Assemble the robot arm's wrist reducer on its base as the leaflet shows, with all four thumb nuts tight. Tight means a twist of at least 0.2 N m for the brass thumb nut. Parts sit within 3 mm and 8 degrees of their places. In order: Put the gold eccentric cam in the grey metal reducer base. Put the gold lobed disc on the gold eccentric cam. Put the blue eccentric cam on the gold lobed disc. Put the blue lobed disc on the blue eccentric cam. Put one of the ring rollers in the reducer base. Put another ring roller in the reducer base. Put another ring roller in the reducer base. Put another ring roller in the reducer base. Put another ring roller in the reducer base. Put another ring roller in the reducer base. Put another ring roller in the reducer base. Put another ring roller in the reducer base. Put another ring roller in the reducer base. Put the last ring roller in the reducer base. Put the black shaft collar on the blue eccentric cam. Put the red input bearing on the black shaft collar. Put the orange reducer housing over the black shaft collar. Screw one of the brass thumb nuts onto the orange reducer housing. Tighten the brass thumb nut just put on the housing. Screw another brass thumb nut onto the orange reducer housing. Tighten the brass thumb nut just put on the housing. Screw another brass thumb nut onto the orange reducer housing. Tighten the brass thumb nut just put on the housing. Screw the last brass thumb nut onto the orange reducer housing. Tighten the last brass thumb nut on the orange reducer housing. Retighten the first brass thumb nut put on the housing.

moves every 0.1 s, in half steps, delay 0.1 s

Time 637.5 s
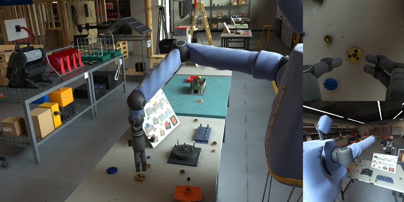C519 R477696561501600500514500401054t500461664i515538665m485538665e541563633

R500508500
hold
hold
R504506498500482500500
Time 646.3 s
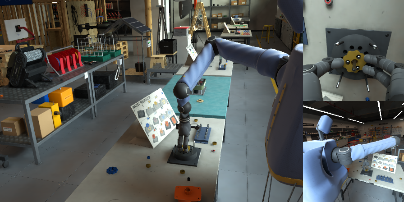C519 R541701612502600507471507405046t500465660i515534661m485534661e595563682

R503498501494500501500
R503498501490500503500
R503498501485500505500
R503498501483500506500e561514527
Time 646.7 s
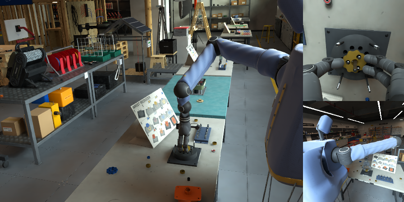C519 R541701612501600504471504404046t500466660i515535661m485534661e599564684

R502498499485500505500
R501498497490500503500
hold
hold
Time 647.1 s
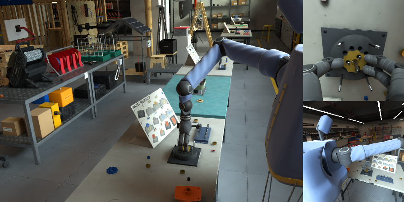C519 R541701612498600493471492405046t500466660i515535661m485534661e609567689

R501500497
R501504497t500513494i500489496m500490497
Rt500505498i500496499m500496499
Rt500499501i500501501m500501501
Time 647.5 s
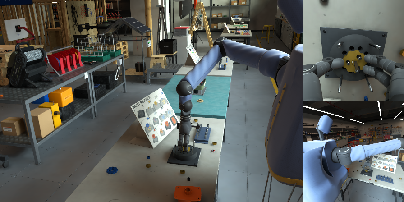C519 R541702612498600492471492405046t500466660i515535661m485534661e609567689

Rt500498504i500502504m500502504
hold
hold
Rt500499501
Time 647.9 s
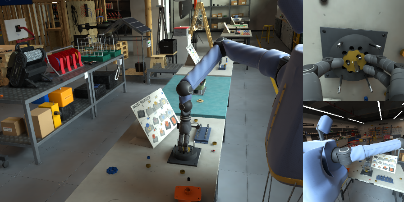C519 R541702612497600492471492405050t500464662i515537664m485537664e609567689

R501494497t500499500
R501488497
R501478497
R503466496t500501497i500497495m500497495
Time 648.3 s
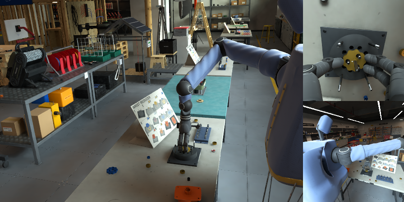C519 R541701612497600492471492405050t500464663i515537665m485537665e609567689

R501454497t500510496i500489495m500489495e513476503
R494442496e509470500
R473428496i500491499m500491499e497462495
R448422495502500499500i500494499m500494499
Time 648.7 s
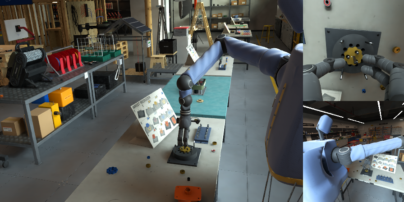C519 R541694612497600492471492405039t500469660i515531661m485530661e611562689

R415438491504500498500t500503500m500496500
R390466491505500497500t500505499i500500499m500500499e412472455
R376496489507500496500t500502500i500499500m500499500e397484447
R377518491506500499500t500500499i500497499m500497499e397502442
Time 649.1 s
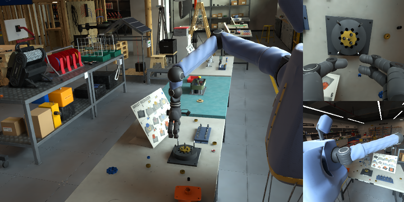C519 R523680611498600494471494404025t500475659i515523660m485523660e599554683

R384538492506500499500t500502498i500494499m500494499
R391550492507498501500t500501500i500499500m500499500
R404558492t500500501i500501501m500502501
R420562493504500503500i500503501e430538450
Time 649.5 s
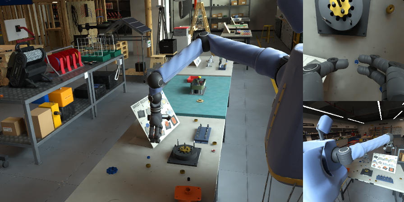C519 R498687610501600498471498404020t500477657i515520659m485520659e577556670

R448558495e450534463
R471546497504500503500e472532480
R493526499
hold
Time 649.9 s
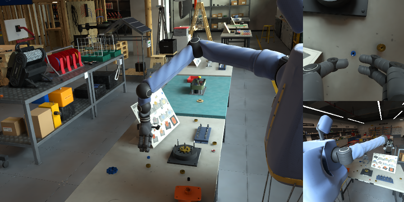C519 R485699610501600499471500404023t500476659i515522660m485522660e566563662

R504498498
hold
hold
hold
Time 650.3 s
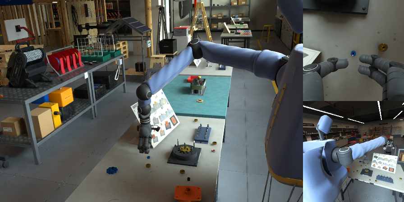C519 R485701610500600500472500404024t500476659i515523660m485522660e565563662

hold
hold
R502496499
hold
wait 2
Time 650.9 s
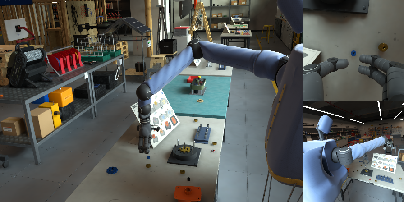C519 R485701610500600500472500404024t500476659i515523660m485522660e566563662

R504508500500516500500
R504522500500532500500
R505536502500530500500
R502540499500520500500
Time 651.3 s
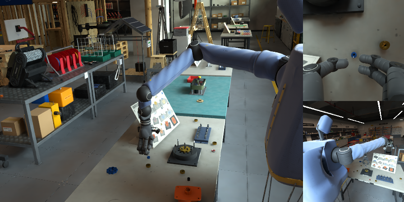C519 R485705610500600500458500409024t500476659i515523660m485522660e566566662

R504532498500510500500
R501518497
R501514497
R503514496
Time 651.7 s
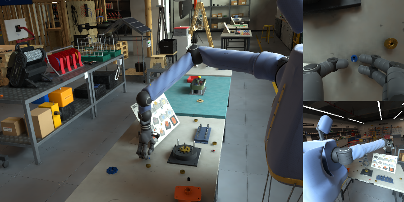C519 R485711611501600500452500412024t500476659i515523660m485522660e565572662

R501512497
R499508498e498506501
Re497500499
R502502499
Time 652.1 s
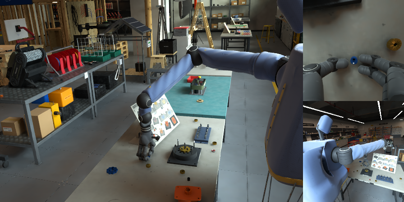C519 R485714610500600500453500412023t500476659i515522660m485522660e565574662

Rt500499500
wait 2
R502498499
R502494499t500504501i500497501m500497501
Rt500505500i500496500m500496500
Rt500505500i500495500m500495500
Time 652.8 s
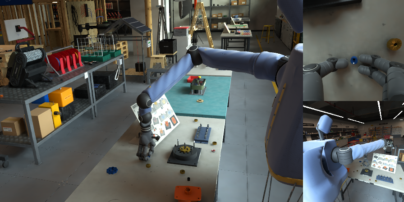C519 R485714611500600500453500412023t500476659i515522660m485522660e564573662

R503496496t500504500i500495500m500495500
Rt500503500i500495500m500495500
Rt500503500i500495500m500495500
Rt500498500i500500499m500495500
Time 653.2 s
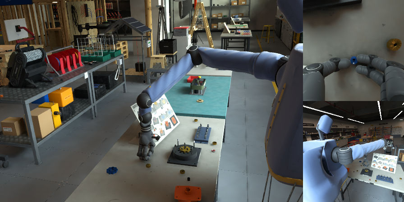C519 R485714610500600500453500412012t500482659i515517660m485516660e564573662

Ri500501500m500495500
Rm500495500
Rm500495500
Rt500506497i500496498m500498498
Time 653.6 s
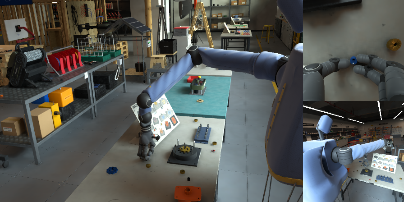C519 R485714610500600500453500412011t500481659i515516660m485511660e564573662

Rt500511495i500492496m500495496
Rt500506500i500495500m500499500
Rt500502499i500497498m500498500
Rt500505497i500492496m500496499
